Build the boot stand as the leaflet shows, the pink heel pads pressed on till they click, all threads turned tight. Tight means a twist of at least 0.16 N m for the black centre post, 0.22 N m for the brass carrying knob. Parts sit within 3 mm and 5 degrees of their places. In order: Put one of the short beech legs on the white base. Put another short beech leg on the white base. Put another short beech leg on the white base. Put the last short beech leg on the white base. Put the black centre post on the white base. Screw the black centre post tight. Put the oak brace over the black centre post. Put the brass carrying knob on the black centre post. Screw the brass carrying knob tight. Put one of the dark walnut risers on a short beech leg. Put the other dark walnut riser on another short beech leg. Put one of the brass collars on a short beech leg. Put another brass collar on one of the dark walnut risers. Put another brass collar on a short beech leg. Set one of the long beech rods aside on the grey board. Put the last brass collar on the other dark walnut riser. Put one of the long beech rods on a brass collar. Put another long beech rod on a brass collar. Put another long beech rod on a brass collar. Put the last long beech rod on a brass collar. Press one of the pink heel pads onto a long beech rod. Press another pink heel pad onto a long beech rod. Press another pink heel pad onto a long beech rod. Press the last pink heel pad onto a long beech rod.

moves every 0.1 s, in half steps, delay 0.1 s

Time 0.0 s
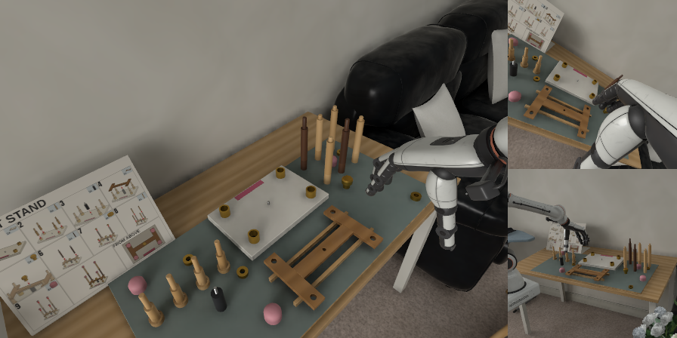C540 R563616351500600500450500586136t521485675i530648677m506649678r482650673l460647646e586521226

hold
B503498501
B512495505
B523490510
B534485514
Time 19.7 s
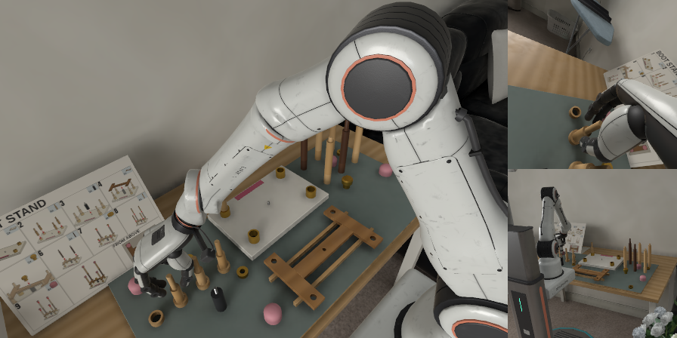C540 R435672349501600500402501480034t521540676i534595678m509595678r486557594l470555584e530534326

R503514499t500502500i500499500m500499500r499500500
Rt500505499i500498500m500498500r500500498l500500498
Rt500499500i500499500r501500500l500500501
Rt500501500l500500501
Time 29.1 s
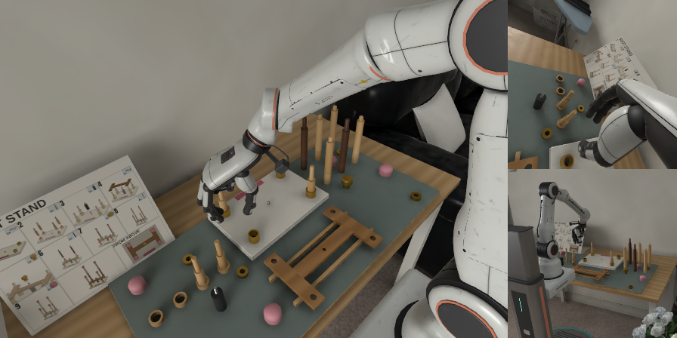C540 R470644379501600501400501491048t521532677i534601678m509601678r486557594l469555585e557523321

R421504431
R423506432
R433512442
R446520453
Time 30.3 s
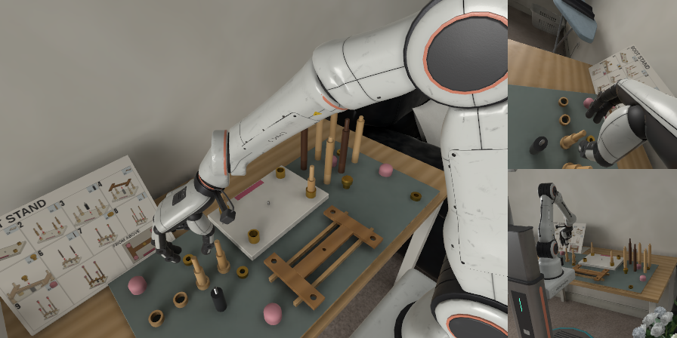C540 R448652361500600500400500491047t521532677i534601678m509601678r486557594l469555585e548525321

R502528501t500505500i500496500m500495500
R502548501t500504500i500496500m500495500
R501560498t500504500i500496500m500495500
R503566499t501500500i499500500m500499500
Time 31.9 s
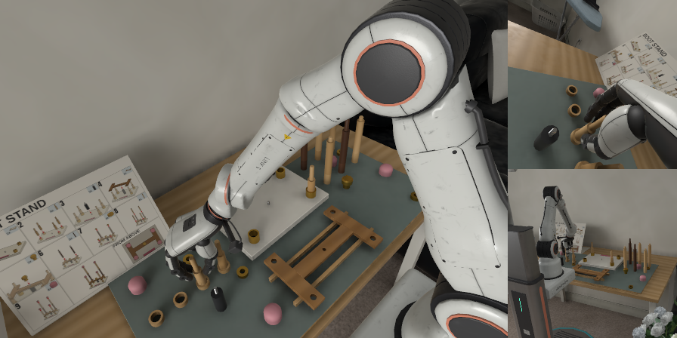C540 R448674361499600500400499491021t522546677i533588678m509587678r486557594l470556584e536532329

Rt500502500i500495500
Rt500503499i500498499m500499499
Rt500507497i500498498m500499498r500500498l500500499
Rt501512497i499497499m500497498r500500496l501500496
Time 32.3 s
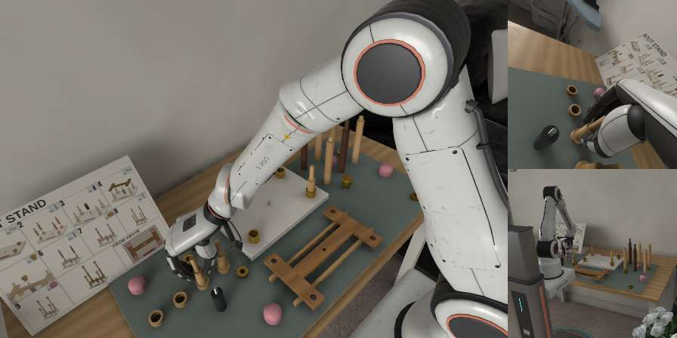C540 R448674361499600500400499491017t521547677i534585678m509585678r486557594l470556584e536532329

Rt501511497i499495499m500495498r500500496
R502494501r500500496l501501496
R502480501i499494498r500500496l501501496
R503462499r500500496
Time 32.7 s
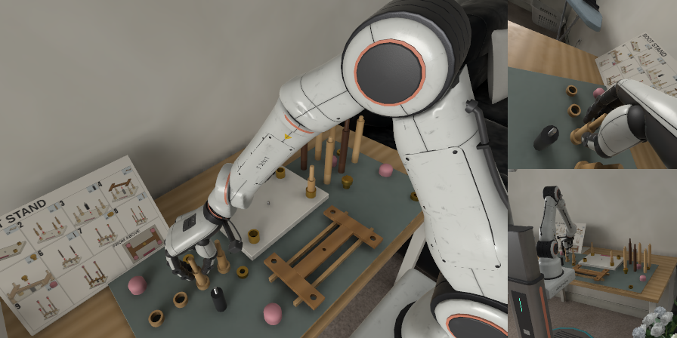C540 R448673361499600500400499491015t521549676i534585678m509585678r486557589l470556580e537531329

R503442499r500501496l500501497
R503426504r499501496l500501497
R510418524
R518422551r499501496l500501497
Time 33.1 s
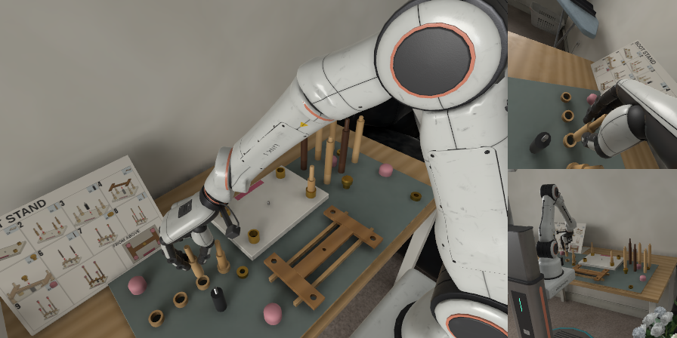C540 R449658363498600501400498491015t521548676i534585678m509584678r486558583l470558575e546526323

R527454578499500497500
R538484595
R557500594r500502499l500501499
R576500579
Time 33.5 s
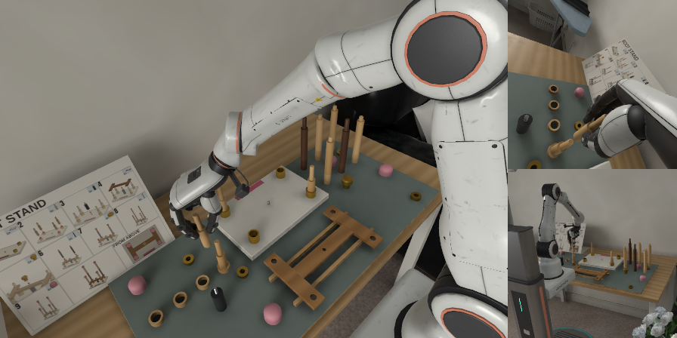C540 R457652381499600500400499491015t521548676i534585678m509584678r486559580l469559573e548527328

R593498551
R601500531501500498500r500502499
R594512516
R578526510
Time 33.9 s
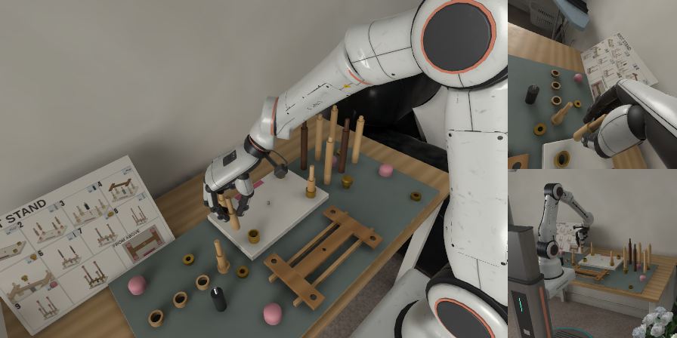C540 R477653390498600501400498491015t521548676i534585678m509584678r486561579l469559572e555525329

R547536505
R521534500
R505522498
hold
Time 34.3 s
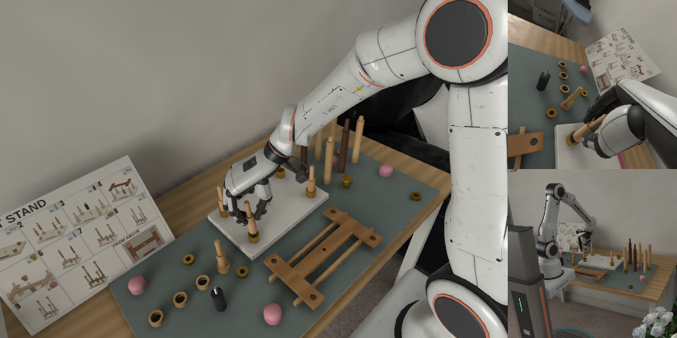C540 R484659391499600500400499491015t521548676i534585678m509584678r486561579l469559572e556526332

hold
hold
hold
R501506498
R501514498
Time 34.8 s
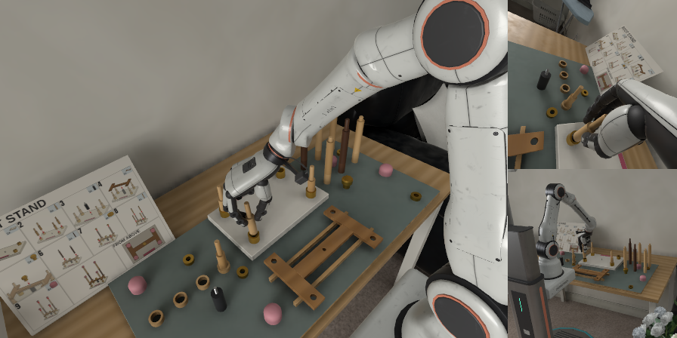C540 R483659391500600501400500491015t521548676i534585678m509584678r486561579l469559572e555526332

R501516498
R501512498
R506512501499498506500
R510514503496500512500
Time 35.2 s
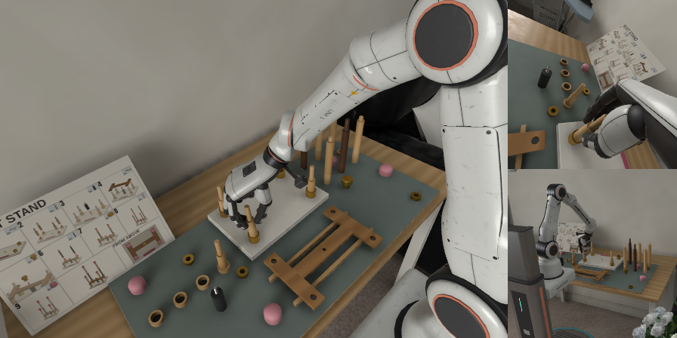C540 R483663391499600500400499491015t521548676i534585678m509584678r486561579l469559572e554528335

R508522502497500510500
R504524500
R503516499499500502500
hold
